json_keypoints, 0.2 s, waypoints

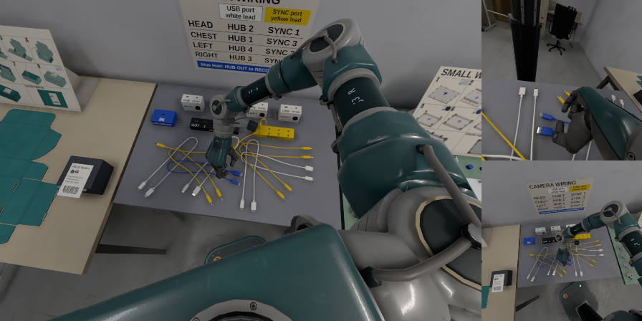R 382 -70 62, -24 -19 -95, -63 78 0, 9, tips 18 30 106, 18 64 108, 6 44 74, -10 40 66, -22 40 59. Base. Head -18 65. Camera 112 -22 741, 39 -13 -91, -31 -95 0
{"arm": {"points": [411.0, -46.4, 175.8, 391.4, -80.9, 61.6, 373.2, -58.4, 61.6], "thumb": [17.7, 30.1, 106.3], "index": [17.8, 64.3, 108.1], "middle": [5.8, 43.9, 74.4], "ring": [-9.9, 40.1, 65.9], "little": [-21.8, 39.5, 59.0]}, "base": [0.0, 0.0, 0.000], "head": [-0.316, 1.142]}

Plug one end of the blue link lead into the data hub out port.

{"arm": {"points": [407.0, -25.2, 163.6, 382.1, -69.1, 53.7, 361.9, -48.2, 53.8], "thumb": [17.7, 30.2, 106.3], "index": [17.7, 63.8, 108.0], "middle": [5.7, 44.0, 74.7], "little": [-21.4, 39.5, 58.4]}, "base": [0.0, 0.1, 0.000]}
